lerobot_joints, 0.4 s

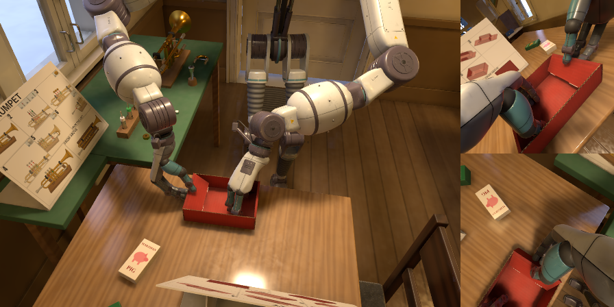R joints 54 63 -64 95 67 -60 130, 650 -371 795, 25 68 -69, -1 -71 -71, 15, tips 22 39 154, 30 74 155, 6 75 155. L joints 66 11 -84 81 25 -57 52, 671 -207 762, 1 0 -100, -88 48 -1, 50, tips 21 -23 153, 30 -93 155, 6 -94 154. Torso joints 536. Camera 1324 -274 1591, -72 4 -69, 4 100 1
{"right_j1.pos": 54.0, "right_j2.pos": 62.6, "right_j3.pos": -63.7, "right_j4.pos": 94.8, "right_j5.pos": 67.1, "right_j6.pos": -59.7, "right_j7.pos": 130.2, "right_grip.pos": 13, "right_thumb_x.pos": 21.6, "right_thumb_y.pos": 38.8, "right_thumb_z.pos": 153.6, "right_index_x.pos": 29.9, "right_index_y.pos": 74.1, "right_index_z.pos": 154.6, "right_middle_x.pos": 5.7, "right_middle_y.pos": 75.1, "right_middle_z.pos": 154.8, "left_j1.pos": 66.2, "left_j2.pos": 10.9, "left_j3.pos": -84.1, "left_j4.pos": 81.1, "left_j5.pos": 24.5, "left_j6.pos": -57.0, "left_j7.pos": 52.4, "left_grip.pos": 42, "left_thumb_x.pos": 21.2, "left_thumb_y.pos": -22.8, "left_thumb_z.pos": 153.0, "left_index_x.pos": 29.7, "left_index_y.pos": -93.2, "left_index_z.pos": 154.9, "left_middle_x.pos": 6.0, "left_middle_y.pos": -93.6, "left_middle_z.pos": 154.2, "t1.pos": 536.2}

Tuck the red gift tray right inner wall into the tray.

{"right_j1.pos": 54.4, "right_j2.pos": 62.1, "right_j3.pos": -64.0, "right_j4.pos": 94.9, "right_j5.pos": 65.6, "right_j6.pos": -60.7, "right_j7.pos": 131.4, "right_grip.pos": 0, "right_thumb_x.pos": 21.5, "right_thumb_y.pos": 48.1, "right_thumb_z.pos": 151.7, "right_index_x.pos": 29.8, "right_index_y.pos": 73.5, "right_index_z.pos": 154.4, "right_middle_x.pos": 5.7, "right_middle_y.pos": 73.7, "right_middle_z.pos": 154.8, "left_j1.pos": 65.8, "left_j2.pos": 10.5, "left_j3.pos": -84.4, "left_j4.pos": 80.0, "left_j5.pos": 23.7, "left_j6.pos": -56.6, "left_j7.pos": 52.8, "left_grip.pos": 41, "left_thumb_x.pos": 25.2, "left_thumb_y.pos": -24.5, "left_thumb_z.pos": 153.4, "left_index_x.pos": 30.0, "left_index_y.pos": -94.8, "left_index_z.pos": 155.0, "left_middle_x.pos": 6.1, "left_middle_y.pos": -93.2, "left_middle_z.pos": 154.3, "t1.pos": 534.7}
